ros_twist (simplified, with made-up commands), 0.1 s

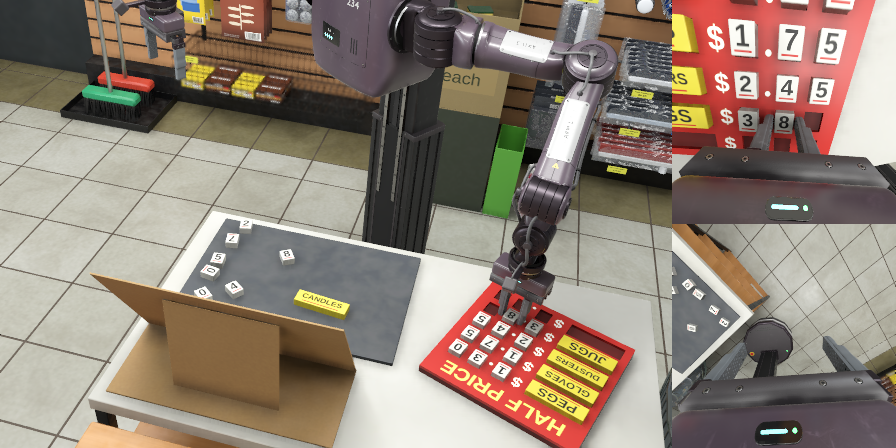R 463 -201 331, 0 0 -100, 0 -100 0, 110. L 167 604 32, 0 0 -100, 23 -97 0, 31. Base. Camera 1156 1171 1084, -52 -59 -62, -77 63 5

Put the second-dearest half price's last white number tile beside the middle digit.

right_twist: {linear: {x: 0.000, y: 0.000, z: 0.000}, angular: {x: 0.00, y: 0.00, z: 0.00}}
right_gripper: {position: 0.110}
left_twist: {linear: {x: 0.001, y: 0.000, z: 0.071}, angular: {x: 0.00, y: 0.00, z: 0.00}}
left_gripper: {position: 0.031}
cmd_vel: {linear: {x: 0.000, y: 0.000}, angular: {z: 0.00}}
